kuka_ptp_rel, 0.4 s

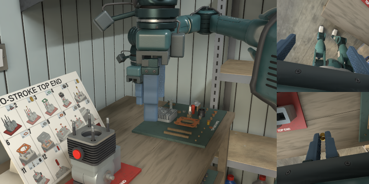R joints 102 54 -106 105 -84 83 66, 451 -255 211, -1 0 -100, -29 -96 0, 11. L joints 137 46 -115 119 122 -85 64, 357 178 359, 0 0 -100, 0 -100 0, 110. Torso joints 486. Base. Camera 307 642 516, 16 -94 -29, -99 -17 0

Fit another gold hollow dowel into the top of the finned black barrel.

R: PTP_REL {A1 1.18, A2 -18.15, A3 2.53, A4 -11.90, A5 5.21, A6 2.05, A7 7.16}
R: GRIP(7.9)
L: PTP_REL {A1 0.06, A2 -0.05, A3 0.06, A4 -0.09, A5 0.10, A6 -0.09, A7 -0.02}
